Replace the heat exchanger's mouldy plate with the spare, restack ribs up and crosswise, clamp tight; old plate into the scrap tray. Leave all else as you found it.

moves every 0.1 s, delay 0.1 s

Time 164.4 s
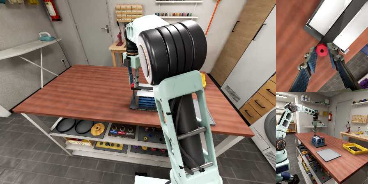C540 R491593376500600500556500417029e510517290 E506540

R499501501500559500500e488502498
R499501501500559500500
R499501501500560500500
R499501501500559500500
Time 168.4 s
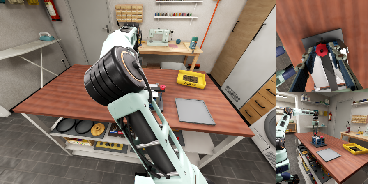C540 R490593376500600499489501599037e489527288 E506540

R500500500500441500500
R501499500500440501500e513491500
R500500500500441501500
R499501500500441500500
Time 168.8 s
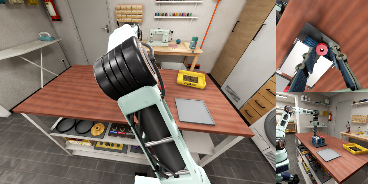C540 R490593376500600499416500554037e494523288 E506540

R500499500500441500500
R500499500500441500500
R500500500501441500500e511495500
R500500500500440500500
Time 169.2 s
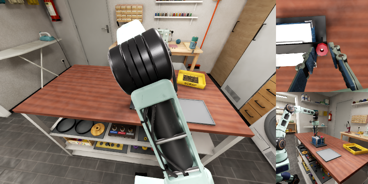C540 R490593376500600500405500468037e500520289 E506540

R500500500500440500500
R500500501500441500500
R500500500500441500500e509497501
R500500500500441500500
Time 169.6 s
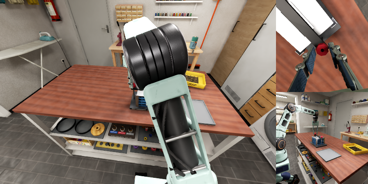C540 R490593376500600500457500410037e504519289 E506540

R500500500500441500500
R501499500500441500500
R500500500500441500500e508498501
R499500500500441500500
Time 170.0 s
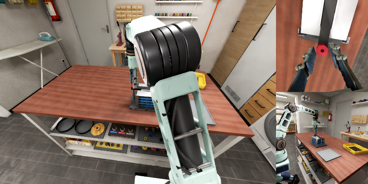C540 R490593376500600499543499410037e509518290 E506540

R499500500500441500500
R501500500500441501500
R501500500500441501500
R500500500500450500483e505499501
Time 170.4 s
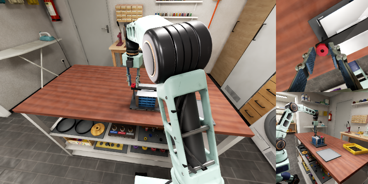C540 R491593376500600499597500477037e513517291 E506540

R499500500500473500500
R499500500
hold
hold
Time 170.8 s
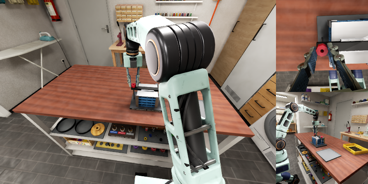C540 R490593376500600499599500512029e514517292 E506540

hold
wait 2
R500502500501506500500
R500504500501513500500
R500504500500524500500
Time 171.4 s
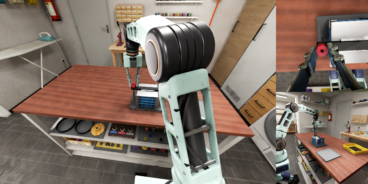C540 R490593376500600499600500508029e514517292 E506540

R500504500499534501500
R500504500500539501500
R500504500500540500500
R499504500500540500500e491502498
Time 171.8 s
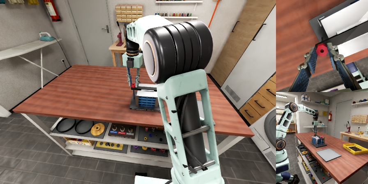C540 R490593376500600500590500457029e512517291 E506540

R499504500500539500500e490502498
R499504500500539500500
R499504501500540500500
R499504501500540500500
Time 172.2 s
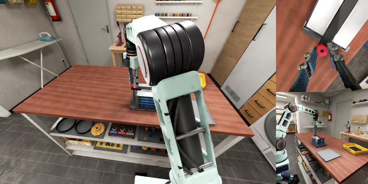C540 R491593376500600500551500414029e509518290 E506540

R499504501500540500500
R499504501500540500500
R499504501500539500500e491503499
R499504501500540500500e490503499
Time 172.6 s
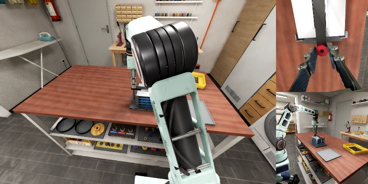C540 R491593376500600500494500400029e506518290 E506540

R499504501500540501500e491503499
R499504501500540501500
R499504502500540500500
R499504502500539500500
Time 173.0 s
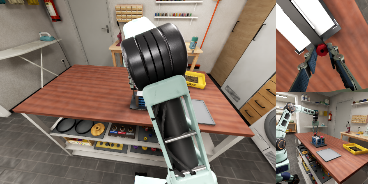C540 R491593376500600500445500416029e504519289 E506540

R499504502500539500500
R499505502500540500500
R499505502500540500500e489505500
R500505502500540500500e488505500
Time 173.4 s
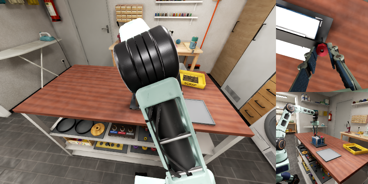C540 R490593376500600500408500461029e501520289 E506540

R500505502500540500500e490505501
R500505502500540500500e491505501
R500505502500539501500e491505501
R500505502500539501500e490505501
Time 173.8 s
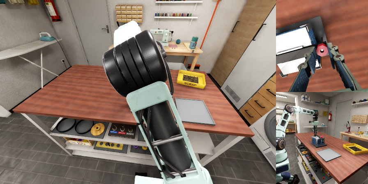C540 R490593376501600500402501519029e497522289 E506540

R500505502500540500500
R500505502500540500500
R500505502500540500500
R501505502500540500500
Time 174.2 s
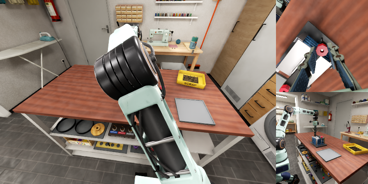C540 R490593376500600499429501570029e493524289 E506540

R501505502500540500500e488508501
R501505502500540500500
R501505501500540500500
R501505501500540500500
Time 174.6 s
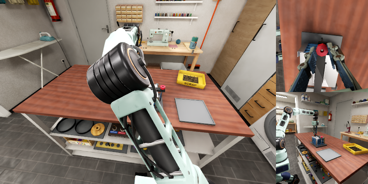C540 R490593376500600500481500598029e489527289 E506540

R501505501499540500500
R501505501499540500500e488511502
R501505501499539500500
R501505501499540500500
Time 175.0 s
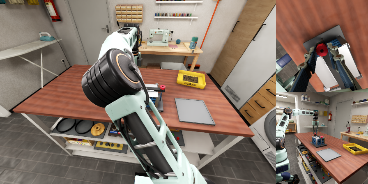C540 R490593376500600500539500592029e485530289 E506540

R501505501499540500500
R501505501499540500500
R500505501499540500500e490512503
R500505500499540500500e489512503
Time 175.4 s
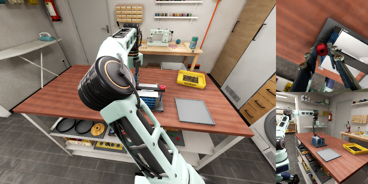C540 R490593376500600500584500554029e481533290 E506540

R500505500499537500500e491511503
R500505500499523501500
hold
R500505500500502500500
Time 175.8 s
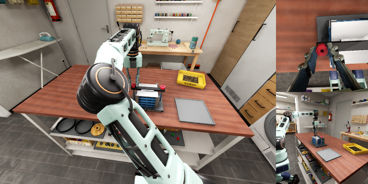C540 R491593376500600500600500509029e478537290 E506540

hold
hold
R500500501
hold
hold
hold
R500500500
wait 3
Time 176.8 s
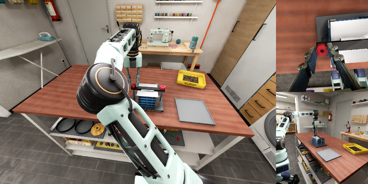C540 R491593376500600500600500507029e478537290 E506540

R500500500500500500510
R500500500500500500508
hold
hold
hold
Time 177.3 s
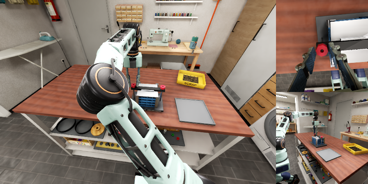C540 R491593376500600500600500507037e478537290 E506540

R500502500500485500500
R500504500500463500500
R500503500499449500500
R500501500500445500500e511489499
